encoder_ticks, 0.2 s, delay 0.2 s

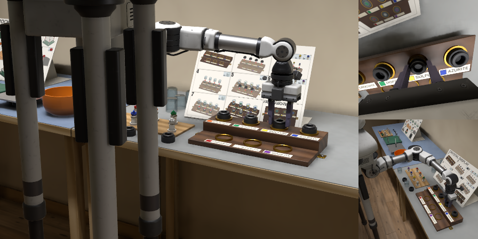R joints 5 94 94 90 86 86 101, 601 -426 869, 0 0 -100, -26 -96 0, 43. Torso joints 614. Base. Camera -992 -513 1355, 93 24 -29, 25 -97 0
2101,3117,3121,3076,3028,3022,3192,43,614,0,0,2048

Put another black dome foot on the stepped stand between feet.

2101,3116,3122,3076,3029,3021,3192,62,614,0,0,2048
